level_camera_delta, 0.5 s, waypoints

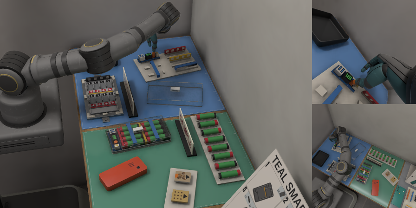R -8 993 1460, 0 100 0, -40 0 92, 13, tips 13 21 105, 12 57 106, 5 37 62. Base. Camera 1043, 1 66 75, 100 -1 0

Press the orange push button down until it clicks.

R500518499500500500501t500500500i500500500m500500500 B500500500
